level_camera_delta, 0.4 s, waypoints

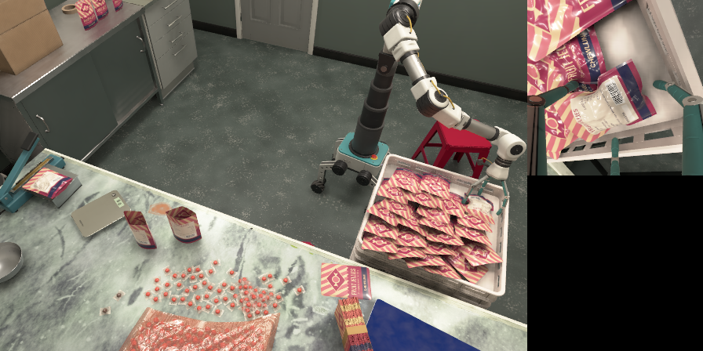R 974 1326 995, -13 95 -29, 99 16 6, 156, tips 0 -85 198, 76 44 198, -69 40 199. Base. Camera 1349, 0 75 66, 100 0 0

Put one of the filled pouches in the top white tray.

R507433519505509496494t500503501i495497501m500500500 B500500500
